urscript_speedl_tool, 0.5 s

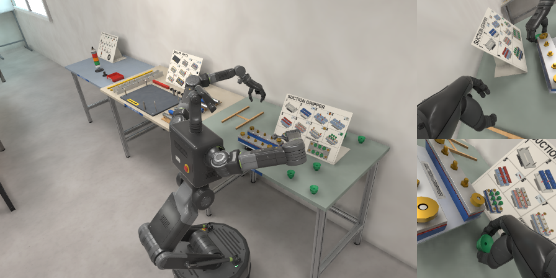R 359 1187 1549, 0 100 0, 32 0 95, 32, tips 15 20 124, 24 65 125, 6 69 126, -10 41 66, -21 39 59. L 208 1023 1946, 0 100 -1, -97 1 24, 47, tips 15 -16 124, 24 -77 125, 6 -77 125, -10 -41 66, -22 -40 59. Base. Camera 2066, -6 55 83, 99 11 0

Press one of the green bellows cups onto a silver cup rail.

speedl(in_tool([-0.001, 0.000, -0.055, 0.00, 0.00, 0.00]), a=5) # right
rq_move(219) # right
set_thumb([0.000, 0.011, -0.001]) # right
set_index([-0.001, -0.008, -0.001]) # right
set_middle([0.000, -0.007, -0.003]) # right
set_ring([0.000, 0.000, -0.011]) # right
set_little([-0.001, 0.000, -0.005]) # right
speedl(in_tool([0.000, 0.000, 0.000, 0.00, 0.00, 0.00]), a=5) # left
rq_move(131) # left
set_thumb([0.000, 0.000, 0.000]) # left
set_index([0.000, 0.000, 0.000]) # left
set_middle([0.000, 0.000, 0.000]) # left
set_ring([0.000, 0.000, 0.000]) # left
set_little([0.000, 0.000, 0.000]) # left
set_base([0.000, 0.000, 0.000])
